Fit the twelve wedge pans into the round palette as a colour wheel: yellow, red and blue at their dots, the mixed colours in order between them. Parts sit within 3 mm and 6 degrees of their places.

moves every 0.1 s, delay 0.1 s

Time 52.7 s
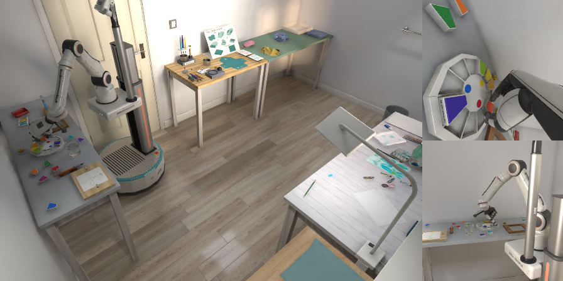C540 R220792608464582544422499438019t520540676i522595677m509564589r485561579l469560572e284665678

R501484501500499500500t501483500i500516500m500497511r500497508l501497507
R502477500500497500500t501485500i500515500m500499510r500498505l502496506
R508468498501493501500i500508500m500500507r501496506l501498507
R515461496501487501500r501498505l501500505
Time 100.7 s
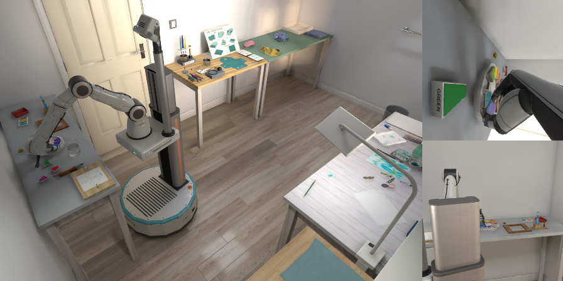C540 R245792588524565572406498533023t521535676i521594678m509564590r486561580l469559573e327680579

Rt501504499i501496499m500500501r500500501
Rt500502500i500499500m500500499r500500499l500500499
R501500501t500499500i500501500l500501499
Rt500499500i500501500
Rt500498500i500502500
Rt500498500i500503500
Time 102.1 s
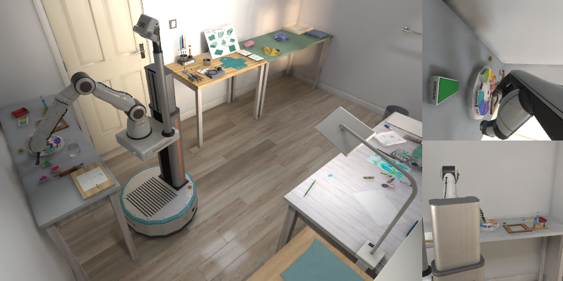C540 R246784584516565575403498523049t521518676i521615678m509562604r486556591l470554581e333674580

R515488458499473501500r500501502l500501502
R515493458499472500500
R514496458499472500500l500501501
R514499459499472500500
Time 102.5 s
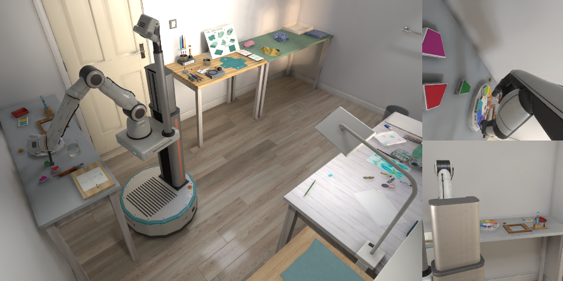C540 R250778565485564575401498483048t522519676i521615678m509562605r486557593l470555584e347665582

R514500459499472500500
R514501459499472499500
R513503460498472499500
R512504461498472500500
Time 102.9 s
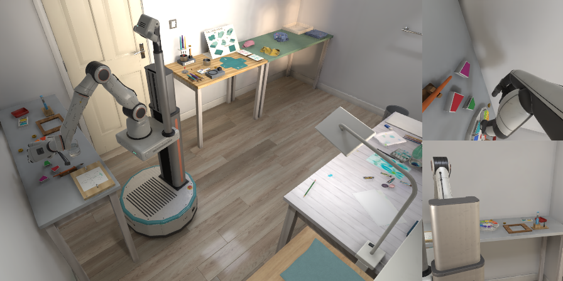C540 R255778546456564563417498444048t522519676i521615678m509562605r486557593l469555584e355661584

R512506462498472500500
R510507467498475499500
R508508473499479499500
R506507481499485499500
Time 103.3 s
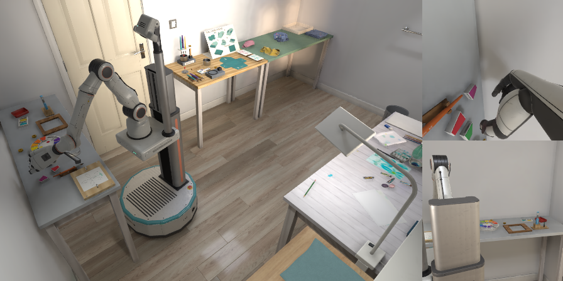C540 R259781528435564541445498416048t522519676i521615678m509562605r486557593l469555584e358659587

R504507488498491499500
R501504495498495499500
R500503499
hold
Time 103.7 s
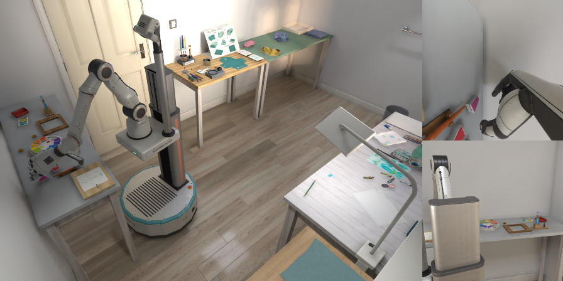C540 R260783521430565530459498409048t522519676i521615678m509562605r486557593l469555584e357660587

hold
hold
hold
hold
R500508500t500506500i500494500
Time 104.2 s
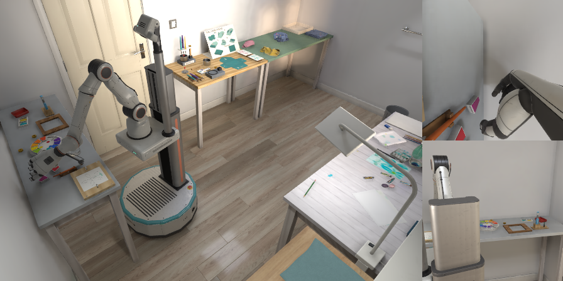C540 R260784521431566529459498409048t522519676i521615678m509562605r486557593l469555584e357660587

R500518500t500511500i500489500
R500524499t500512500i500488500
R501523500500499501500t500510500i500487500
R501517500t500509500i500488500
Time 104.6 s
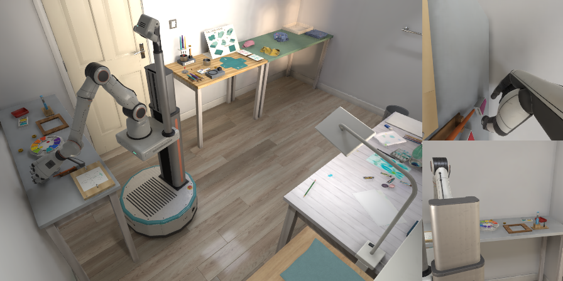C540 R260792521431566529459498409031t522530677i521603678m509562605r486557593l469555584e354662582

R501510501t500509500i500494500
R500504501t500503500i500496500
Rt501501499i501494498l501500500
Rt501505498i501489497m500500496r500500496l501501497
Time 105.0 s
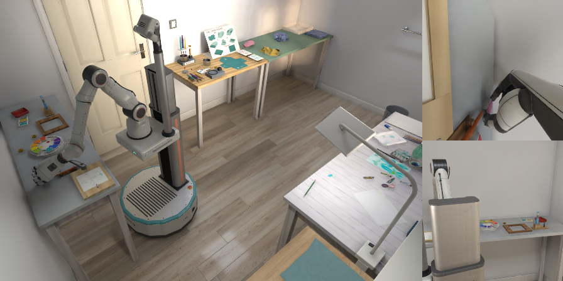C540 R260796521430565529460498408022t521535677i521597679m509562605r486557593l469555584e351665579

Rt502511497i502486496m500500495l501501496
Ri501489498m500500495r500500496
Rt502512498m500500496r500500496l501501497
Rm500500496r500500496l501501497
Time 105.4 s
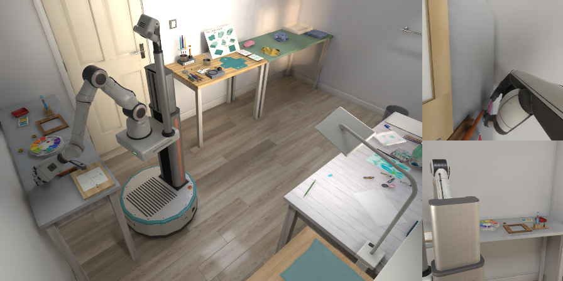C540 R260796521430565529460498408022t521535676i522594678m509562599r486557589l470556580e351665579

Ri501489497m500500496r500501496l500501497
R500498501m500500496r500501496l500501497
R500490504m500500496r500501496l500501497
R498480509m500500496r499501496l500501497
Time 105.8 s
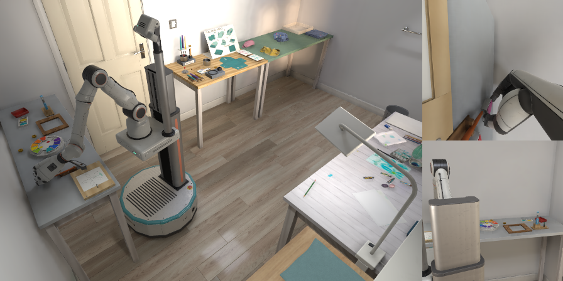C540 R260796521430565529460498408022t522535676i521594678m509562594r486558584l470558576e351665579

R495472521
R492472533m500501497r499502498l500501498
R489477544500499499500
R487483551500499500500
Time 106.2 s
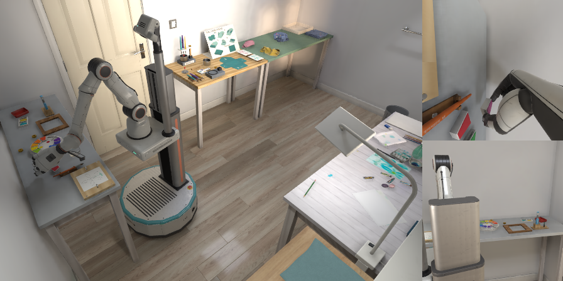C540 R258785531430565528461498408022t522535676i521594678m509563590r486560580l469559573e356659589

R487488554500499500500m500501500r500502499
R487491554
R486494555
R486497555501499501500
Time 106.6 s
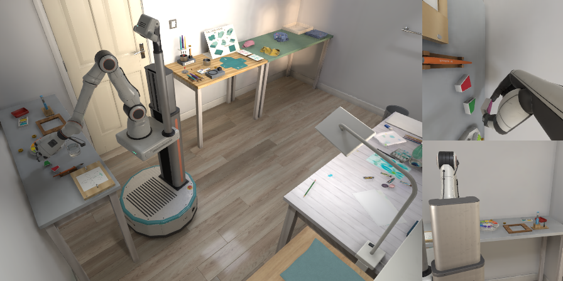C540 R252780554430566527463497407022t522535676i521594678m509564589r486561580l469560572e361655603

R485499556
R486501555
R486501555501500500500
R486502555501499500500
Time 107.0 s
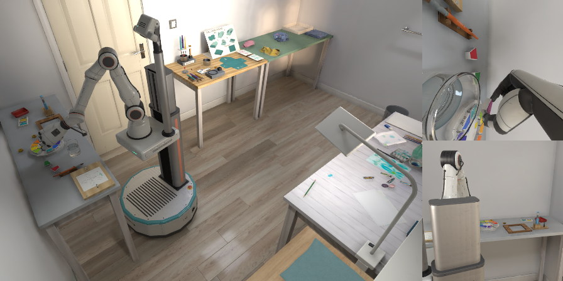C540 R246780578429566526464497407022t522535676i521594678m509564589r486561580l469560572e362654610

R486504554
R486505554501500500500
R489505546501500500500
R491505536501500500500
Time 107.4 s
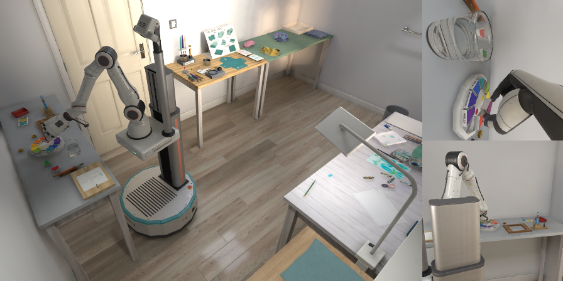C540 R240782601429566524466497406022t522535676i521594678m509564589r486561580l469560572e357654616

R493505525
R496504517501500500500
R498503509
hold
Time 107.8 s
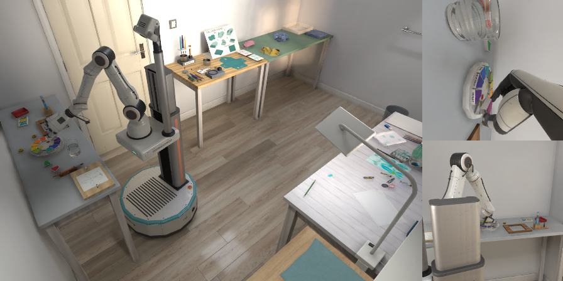C540 R237785611429566524466498406022t522535676i521594678m509564589r486561580l469560572e352656620

R501500500
hold
hold
hold
hold
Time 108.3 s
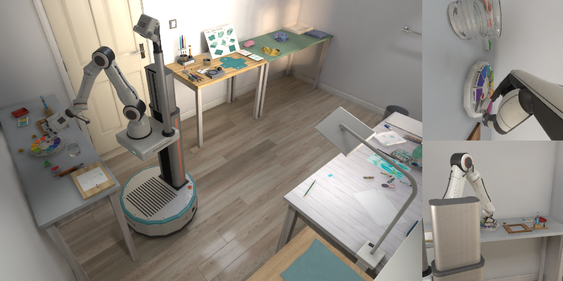C540 R237785611429566524466498406022t522535676i521594678m509564589r486561580l469560572e352656620

hold
hold
R500499500
hold
hold
R500500499
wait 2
R501499500
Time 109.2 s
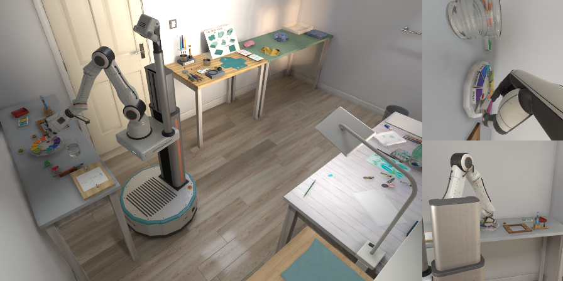C540 R237785611429566524466498406022t522535676i521594678m509564589r486561580l469560572e351656620

R501500500
R502504499503500499500
R504508498506500498500
R503510498507499498500
R502510499506500498500
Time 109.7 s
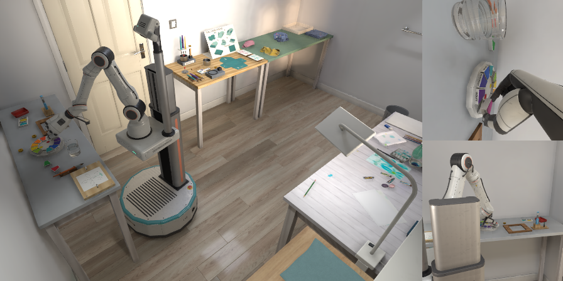C540 R238788611430566528466504406022t522535676i521594678m509564589r486561580l469560572e351656619

R501509500504500498500
R501506499502500499500
R500503499
R499502497
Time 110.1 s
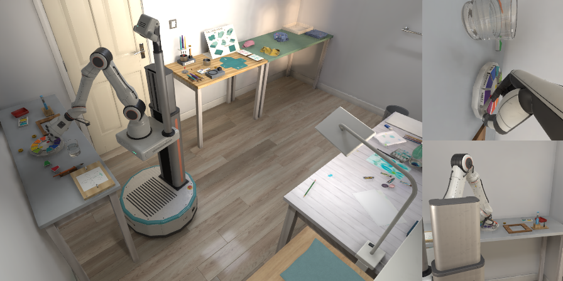C540 R238791611431565531467510406022t522535676i521594678m509564589r486561580l469560572e349657618

R499501497498500501500
R500501498496500502500
R501502501494500502500
R501503502493500502500
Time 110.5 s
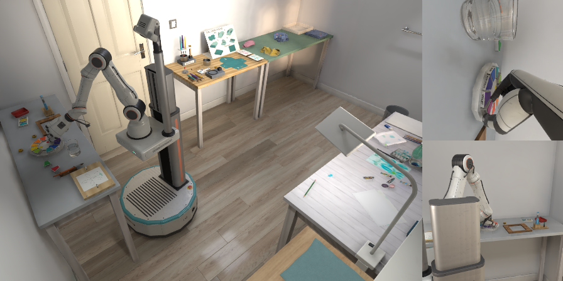C540 R237792610430565529466506406023t522535676i521593678m509564589r486561580l469560572e347658619

R501503502495500502500
hold
hold
hold
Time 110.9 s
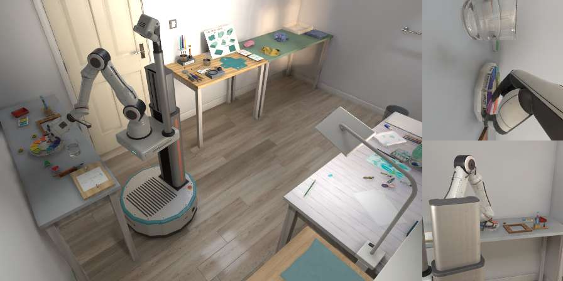C540 R238793610429566525466499406023t522535676i521594678m509564589r486561580l469560572e345659620

Rt500509498i501492498
R500500499t500503500i501497500
Rt500499500i500501500
Rt500499500
Rt500498500i500502500
R501498500t500498500i500503500
R501495500t500494500i500508500m500499502r500499502l500499502
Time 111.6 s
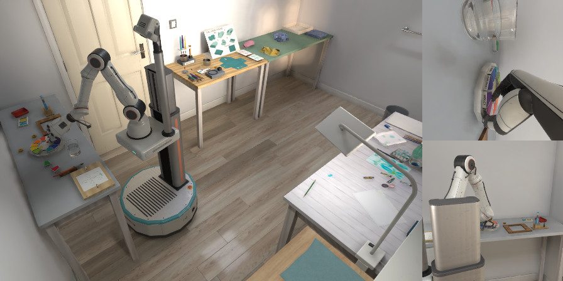C540 R237793610429566525466499406026t521532677i521596678m509564589r486561580l469560572e345659620

R501490500500499500500t500489500i500513500m500499508r500500505l500500504
R501483497500498499500t500487500i500515500m500499508r500497508l500498505
R502477491500495499500t500492500m500500509r500499504l501497508
R505475480499489498500i500505500m500500508r500496506
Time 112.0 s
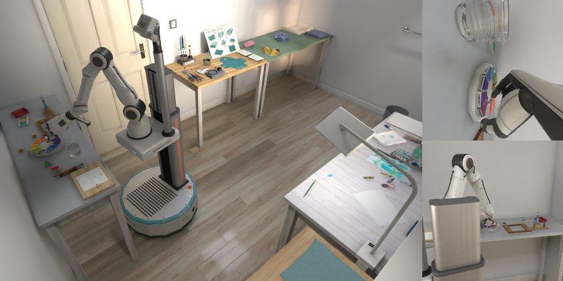C540 R238788609429566523469500405045t521520677i521611678m509562597r486559586l469558577e349657620

R508477470498483496500r500497505l501498504
R510483462498477494500m500500504l501500502
R511488455499473492500r500500503l501500502
R511494452500472492500r500501502
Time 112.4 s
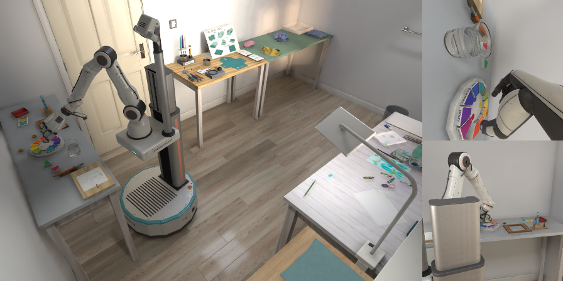C540 R241779594429571502496499400048t521518677i521614678m509562605r486556592l470556583e355655619

R510498451500472492500r500501502
R510502451500472492500
R511504450501471492500
R510506456501475494500
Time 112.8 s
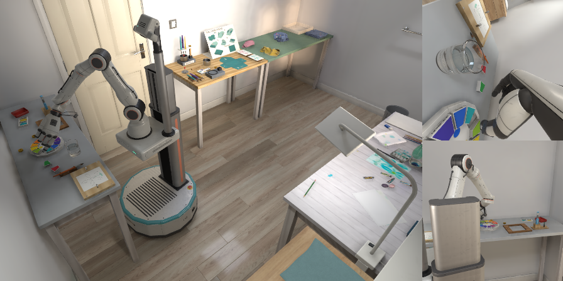C540 R246779572442578477537499407048t521518677i521614678m509562606r486557594l470556584e347658617

R508507464501479495500
R506507474500485496500
R504506482500490497500
R502504489500494499500
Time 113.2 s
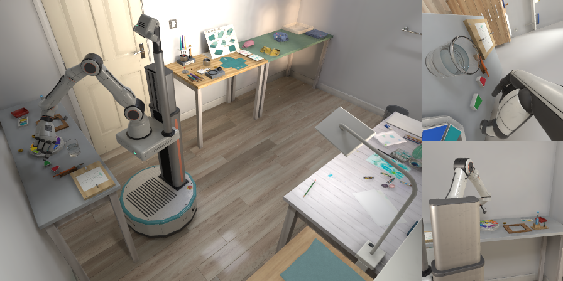C540 R250782557456583465560498420048t521518677i521614678m509562606r486557594l470556584e337663612

R502503495
hold
R501499501499500500500
hold
